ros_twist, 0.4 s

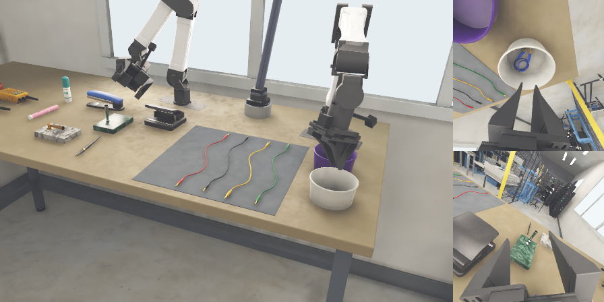R 267 -358 980, 92 36 -13, 36 -68 64, 75. L 411 411 944, 29 -8 -95, 54 84 10, 23. Camera 1333 607 1433, -78 -43 -46, -50 87 3

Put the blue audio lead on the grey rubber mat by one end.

right_twist: {linear: {x: 0.000, y: 0.000, z: 0.000}, angular: {x: 0.00, y: 0.00, z: 0.00}}
right_gripper: {position: 0.075}
left_twist: {linear: {x: 0.000, y: 0.001, z: -0.009}, angular: {x: 0.01, y: 0.00, z: -0.01}}
left_gripper: {position: 0.019}
